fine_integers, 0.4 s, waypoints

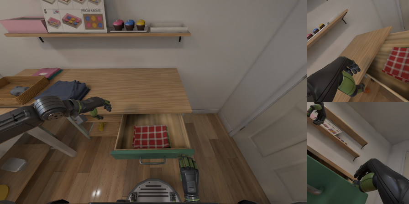R 258 -138 852, 90 3 -43, 43 2 90, 4, tips 15 37 125, 21 56 126, 4 56 126, -12 57 122, -28 59 109. L 432 256 1005, 16 -8 -98, -86 48 -18, 38, tips 15 -20 124, 21 -73 126, 5 -74 125, -13 -73 122, -28 -75 109. Base. Head 0 46. Camera 100 2 1432, 70 0 -72, 0 -100 0
25808,-13787,85158,15054,15541,9802,393,1521,3741,12461,2073,5629,12553,395,5637,12559,-1239,5693,12172,-2763,5909,10932,43170,25554,100511,-15400,26174,-2314,3806,1495,-2036,12422,2092,-7322,12555,451,-7363,12483,-1264,-7348,12173,-2777,-7535,10900,0,0,0,12,7991

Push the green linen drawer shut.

25785,-12891,79032,14959,15160,9837,370,1525,3742,12464,2127,5604,12493,395,5631,12561,-1240,5740,12169,-2768,5845,10928,43190,25559,100505,-15403,26179,-2302,3827,1482,-2032,12458,2088,-7343,12522,456,-7284,12537,-1274,-7345,12150,-2769,-7541,10897,-6,-5,-1,20,7990
